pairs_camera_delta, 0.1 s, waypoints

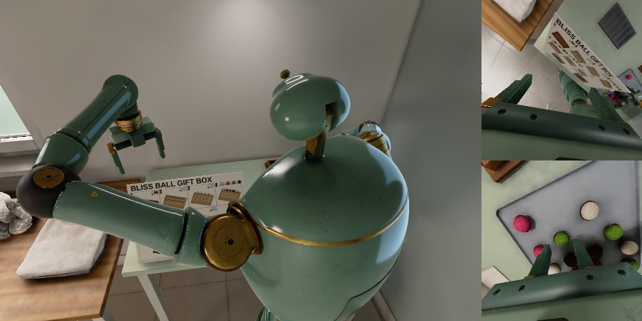R 229 160 1144, 4 78 62, 99 4 -11, 42. L -287 2 769, 3 79 61, 81 -38 44, 110. Base. Camera 891, -3 -79 -61

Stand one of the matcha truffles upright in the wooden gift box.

R: position x=+0 y=+0 z=+0 rotation rx=-0.2 ry=+0.6 rz=+0.4 | L: position x=+0 y=+0 z=+0 rotation rx=-0.2 ry=+0.0 rz=-0.1 | base forward=+0 left=+0 turn_left=+0.0
